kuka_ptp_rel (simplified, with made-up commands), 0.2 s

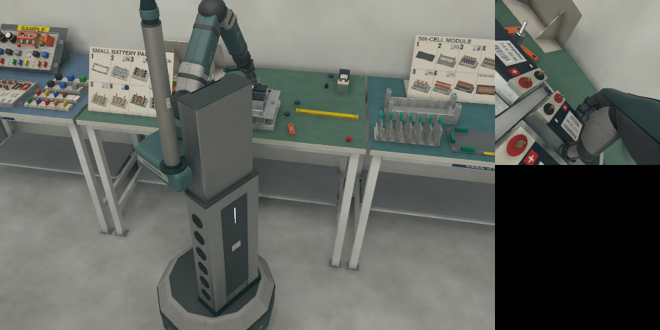R joints 68 35 110 -3 -15, 277 -531 944, -13 -9 -99, 55 -83 0, 51, tips 15 13 125, 21 79 125, 4 79 125. Torso joints 683. Base. Camera -1020 773 1947, 56 -55 -63, -71 -71 -1

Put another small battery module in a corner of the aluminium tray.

PTP_REL {A1 -0.06, A2 0.01, A3 -0.02, A4 0.02, A5 0.03}
GRIP(58.3)
SET_thumb({thumb_x 0.8, thumb_y -4.6, thumb_z 0.2})
SET_index({index_x 0.3, index_y 5.6, index_z 0.1})
SET_middle({middle_x 0.0, middle_y 5.4, middle_z 0.2})
